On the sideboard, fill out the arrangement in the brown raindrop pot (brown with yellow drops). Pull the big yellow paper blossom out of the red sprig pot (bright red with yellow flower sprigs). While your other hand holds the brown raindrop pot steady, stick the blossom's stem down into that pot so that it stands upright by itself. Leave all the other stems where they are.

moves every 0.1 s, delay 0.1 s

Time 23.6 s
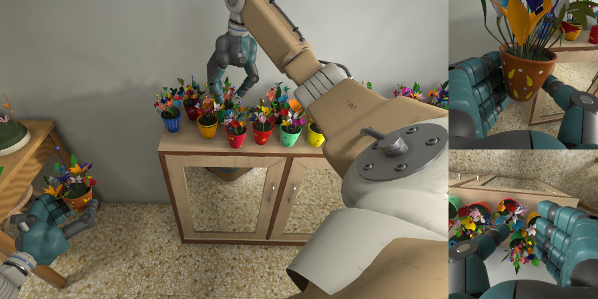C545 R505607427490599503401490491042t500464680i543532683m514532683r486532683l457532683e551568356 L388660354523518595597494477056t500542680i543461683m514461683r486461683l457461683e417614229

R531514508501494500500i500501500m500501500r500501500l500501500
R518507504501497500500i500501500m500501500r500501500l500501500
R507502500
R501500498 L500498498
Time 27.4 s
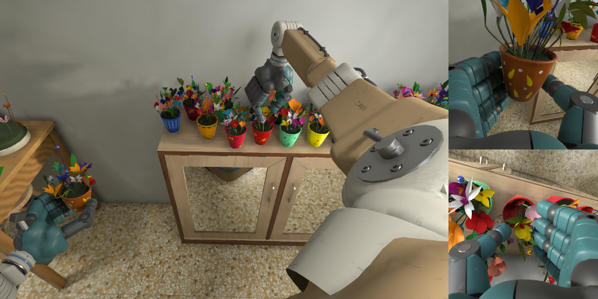C545 R536634440489599503403490479040t500466680i543531683m514531683r486531683l457531683e556568354 L388660354522519595597494478056t500542680i543461683m514461683r486461683l457461683e418615228

hold
R501498496t500502500i500498500m500498500r500498500l500498500
Rt500502500i500498500m500498500r500498500l500498500
Ri500498500m500498500r500498500l500498500
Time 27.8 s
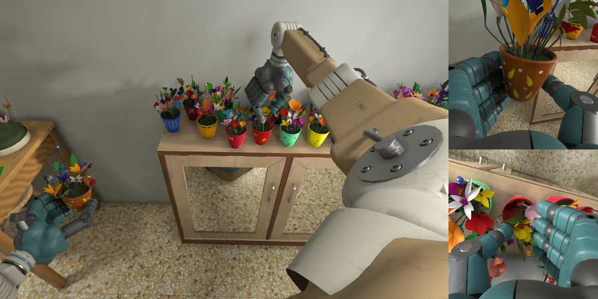C545 R536634440489599503403490479035t500469680i543530683m514530683r486530683l457530683e557568354 L388660354522519595597494478056t500542680i543461683m514461683r486461683l457461683e418615228

hold
hold
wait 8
Lt500485497
hold
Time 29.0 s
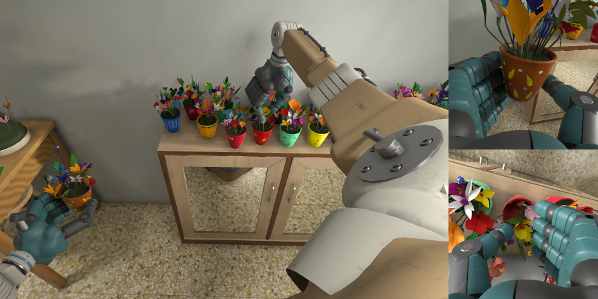C545 R536634440489599503403490479033t500470680i543529683m514529683r486529683l457529683e557568354 L388660354522519595597494478056t500542680i543461683m514461683r486461683l457461683e418615228

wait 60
R500497496
Rt500502499i500499500m500499500r500499500l500499500
Rt500504499i500498500m500498500r500498500l500498500
hold
Ri500498500m500498500r500498500l500498500
hold
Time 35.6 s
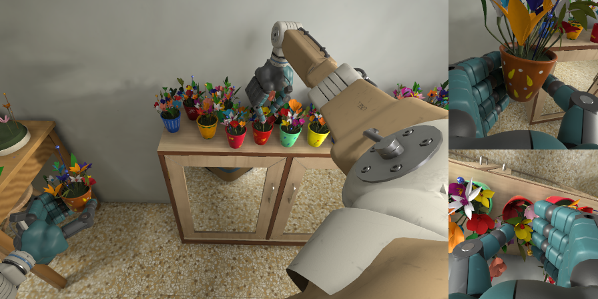C545 R536634440489599503403490479029t500473679i543527683m514527683r486527683l457527683e557568354 L388660354522519595597494478056t500542680i543461683m514461683r486461683l457461683e418615228

R501497497t500501500
hold
hold
R500497496
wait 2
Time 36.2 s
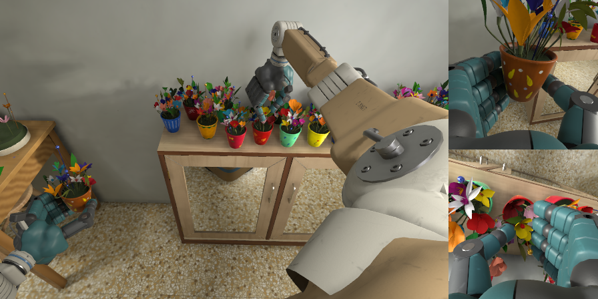C545 R536634440489599503403490479027t500473679i543526683m514526683r486526683l457526683e557568354 L388660354522519595597494478056t500542680i543461683m514461683r486461683l457461683e418615228

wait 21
Rt500502500
Rt500503499i500499499m500499499r500499499l500499499
hold
hold
